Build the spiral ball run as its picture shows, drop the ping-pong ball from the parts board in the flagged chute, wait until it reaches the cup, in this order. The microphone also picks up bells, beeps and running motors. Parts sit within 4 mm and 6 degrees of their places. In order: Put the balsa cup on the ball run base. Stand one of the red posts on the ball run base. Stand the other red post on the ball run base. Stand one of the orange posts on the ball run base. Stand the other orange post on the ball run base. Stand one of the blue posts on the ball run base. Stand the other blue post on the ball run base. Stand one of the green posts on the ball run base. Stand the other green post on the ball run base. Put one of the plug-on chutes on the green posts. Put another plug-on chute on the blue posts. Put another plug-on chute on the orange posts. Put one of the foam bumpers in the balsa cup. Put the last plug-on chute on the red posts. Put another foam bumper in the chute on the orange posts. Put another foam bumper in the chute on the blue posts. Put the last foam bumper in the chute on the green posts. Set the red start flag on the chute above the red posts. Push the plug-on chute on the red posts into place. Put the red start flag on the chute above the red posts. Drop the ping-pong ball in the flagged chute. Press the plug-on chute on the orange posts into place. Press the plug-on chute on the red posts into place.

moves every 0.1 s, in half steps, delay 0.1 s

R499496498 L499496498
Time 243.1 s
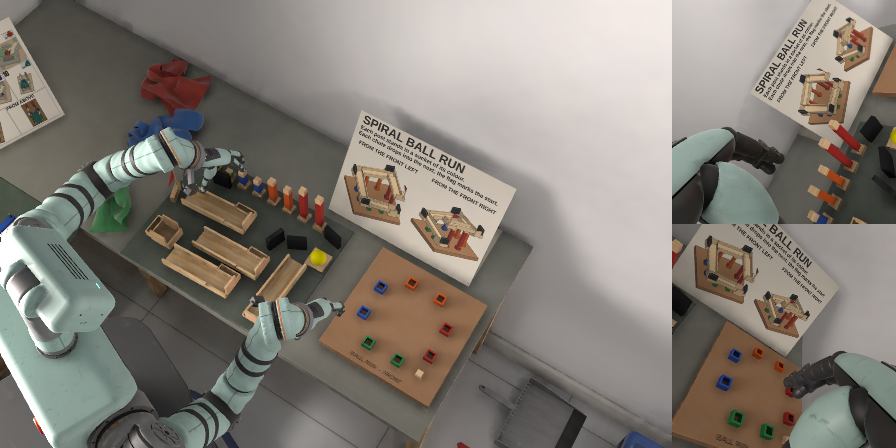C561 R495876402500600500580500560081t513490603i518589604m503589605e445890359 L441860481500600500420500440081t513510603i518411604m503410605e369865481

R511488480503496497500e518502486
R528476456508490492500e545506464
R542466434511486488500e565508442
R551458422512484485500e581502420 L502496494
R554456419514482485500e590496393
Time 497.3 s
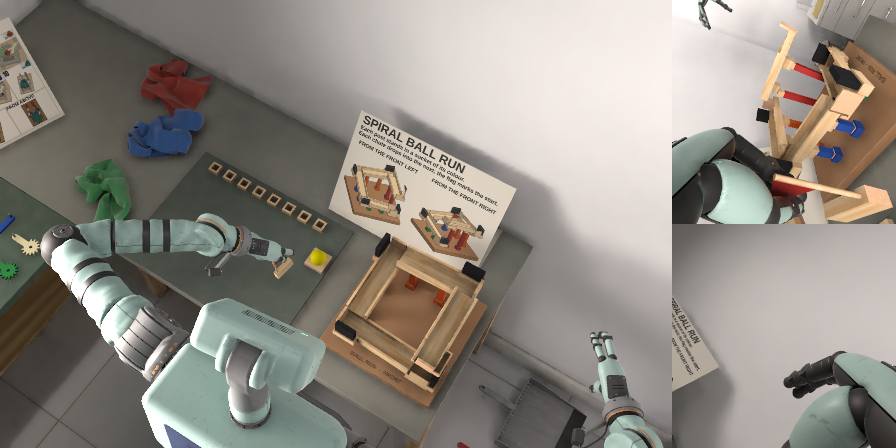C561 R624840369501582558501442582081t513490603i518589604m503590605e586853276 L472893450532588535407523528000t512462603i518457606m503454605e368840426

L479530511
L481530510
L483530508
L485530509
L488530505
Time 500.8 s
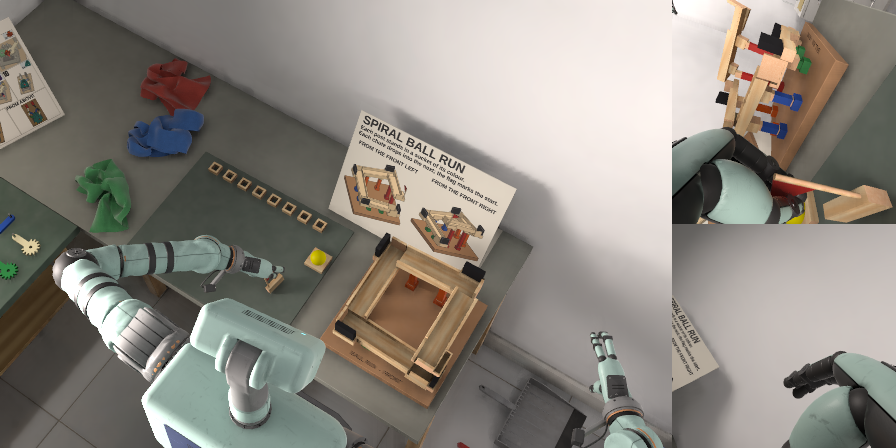C561 R624840369501582558501442582081t513490603i518589604m503590605e586853276 L466923454532588535407523528000t512462603i518457606m503454605e371858421

L503504505
L505504505
L503504505
L501504502
L500504500
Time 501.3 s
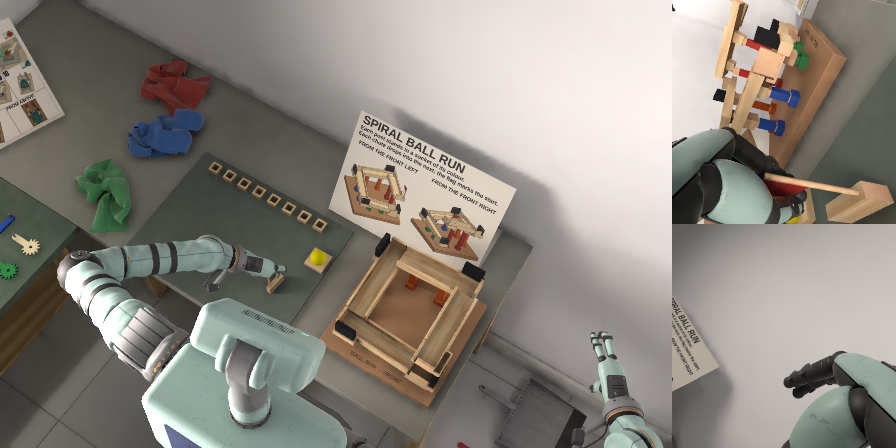C561 R624840369501582558501442582081t513490603i518589604m503590605e586853276 L468925455532588535407523528000t512462603i518457606m503454605e373860421

hold
L498500499
hold
hold
hold
Lt501510501i500491500m500496500
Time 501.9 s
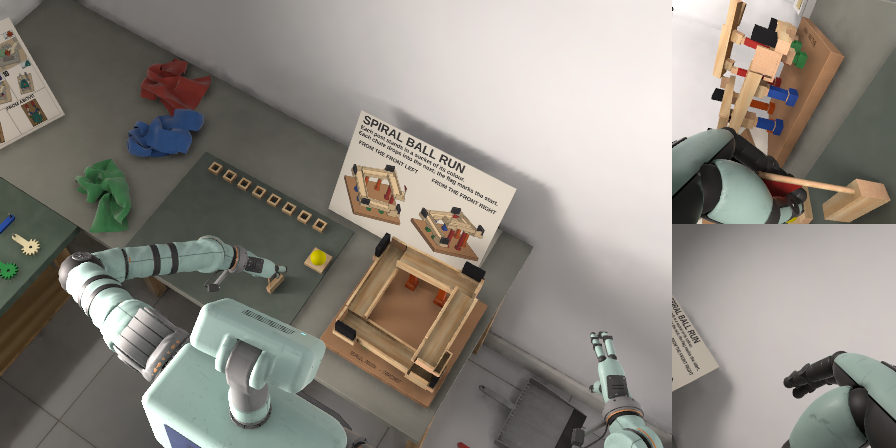C561 R624840369501582558501442582081t513490603i518589604m503590605e586853276 L468926455532588535407523528000t512462603i518457606m503454605e373861421

Lt501515501i501488500m500490500
Lt501520501i500484500m500486500
Lt500520501i499481500m500485501
Lt500520501i499481500m500483501
Lt500520500i499480499m500481500
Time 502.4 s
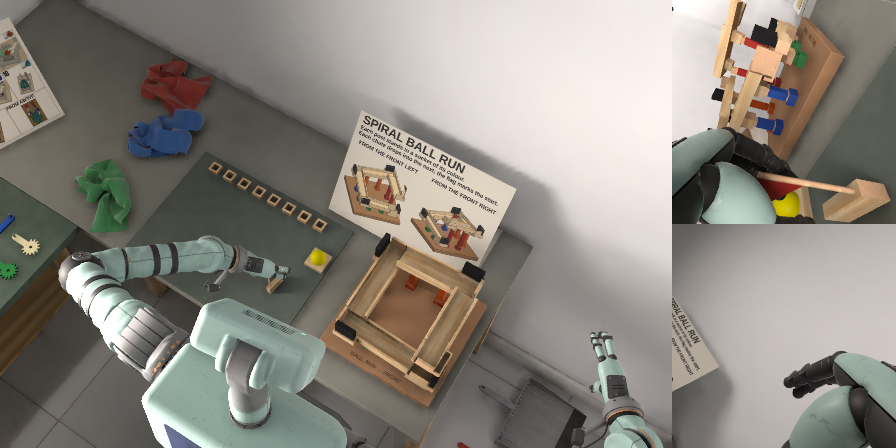C561 R624840369501582558501442582081t513490603i518589604m503590605e586853276 L468926455532588535407523528037t513486605i518435606m503437606e373861421

Lt500517500i500483500m500482500
hold
Li500495500
hold
hold
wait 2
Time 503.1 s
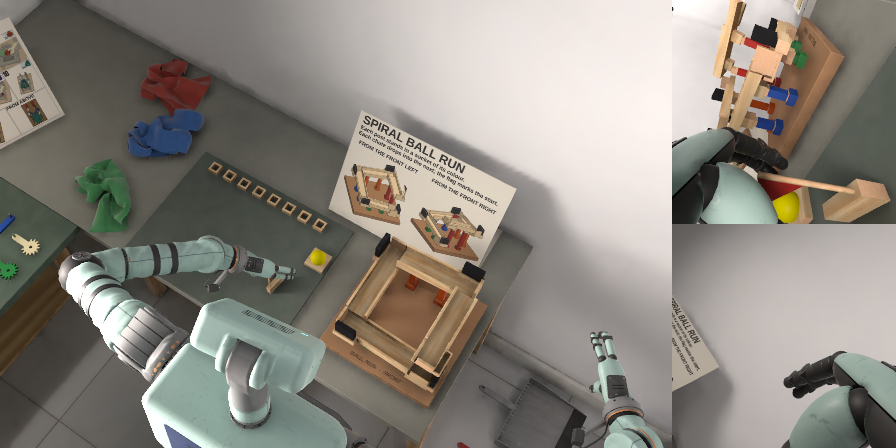C561 R624840369501582558501442582081t513490603i518589604m503590605e586853276 L468926455532588535407523528072t513503605i518418606m503419606e373861421

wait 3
L499478498
L499446498
L510422494
L526410488497502503500
L548418475496506507500
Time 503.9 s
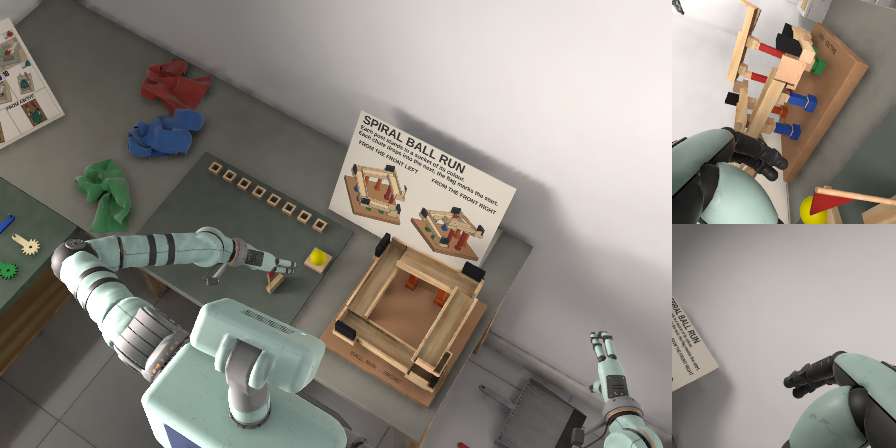C561 R624840369501582558501442582081t513490603i518589604m503590605e586853276 L470911454531589535407522529072t513503605i518418606m503419606e371849426

L569436464496506509500
L583450458494506509500
L588458455493506511500
L589462453495508511500
L589466453495508511500
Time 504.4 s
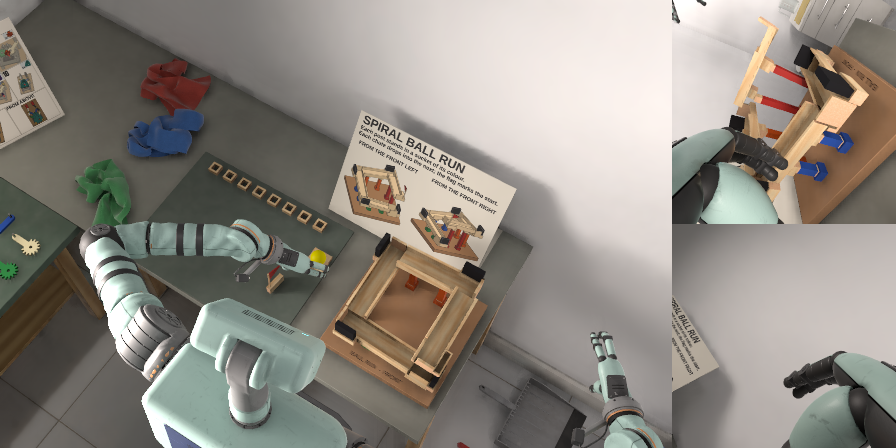C561 R624840369501582558502442582081t513490603i518589604m503590605e586853276 L493898442524593529407513534072t513503605i518418606m503419606e389854436

L589468453493508511500
L591470453493508511500
L591470453495508511500e617504526
L591468453497506512500e619496519
L589468451497506512500
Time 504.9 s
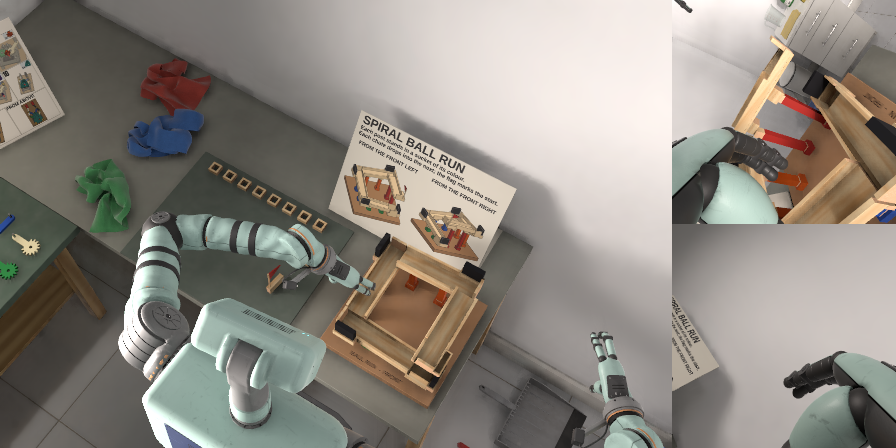C561 R624840369501582558502442582081t513490603i518589604m503590605e586853276 L518890429514596523408504540072t513503605i518418606m503419606e420856444

L589470451495508511500
L589470453495508511500
L588470455497508512500
L589474453497508512500
L591476453497508512500
